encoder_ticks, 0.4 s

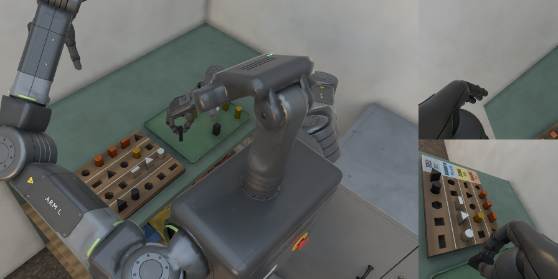R joints 51 61 -60 114 72 -56 -1, 428 -201 121, 0 0 -100, 65 76 0, 7, tips 15 34 124, 24 57 126, 6 57 125, -10 43 56, -22 42 51. L joints 97 10 -52 73 50 -107 46, 565 49 454, 0 0 -100, -100 0 0, 96, tips 15 12 123, 21 -106 124, 4 -106 125, -13 -107 122, -28 -104 102. Torso joints 369. Base. Camera -172 323 992, 44 -49 -75, -69 -72 7
2634,2739,1366,3349,2871,1410,2033,7,15,34,124,24,57,126,6,57,125,-10,43,56,-22,42,51,3148,2164,1461,2875,2616,830,2568,96,15,12,123,21,-106,124,4,-106,125,-13,-107,122,-28,-104,102,369,0,0,2048

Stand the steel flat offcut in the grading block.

2602,2699,1366,3461,2618,1318,2410,0,16,46,120,22,50,123,6,51,122,-11,43,56,-21,42,51,3148,2164,1461,2875,2616,830,2568,96,15,12,123,21,-106,124,4,-106,125,-13,-107,122,-28,-104,102,369,0,0,2048
